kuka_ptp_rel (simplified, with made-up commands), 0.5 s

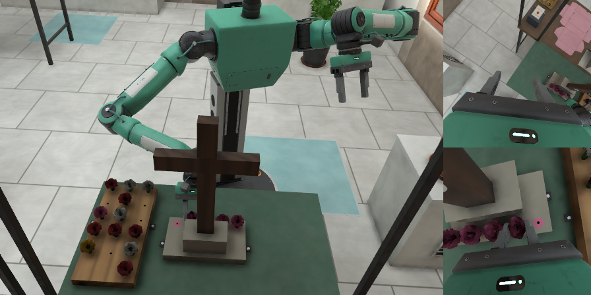R joints 36 57 -49 108 -139 78 -117, 599 -385 868, 40 -15 -90, -35 -94 -1, 33. L joints 116 29 -87 97 -94 94 72, 632 99 1303, 50 4 -87, 9 -100 0, 72. Torso joints 678. Base. Camera 1352 -564 1845, -72 26 -65, 31 95 4

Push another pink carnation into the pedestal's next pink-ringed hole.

R: PTP_REL {A1 -0.37, A2 -0.38, A3 -0.42, A4 -0.83, A5 -0.55, A6 -0.87, A7 0.00}
R: GRIP(26.5)
L: PTP_REL {A1 -0.06, A2 -0.10, A3 -0.04, A4 -0.21, A5 -0.03, A6 -0.04, A7 -0.12}
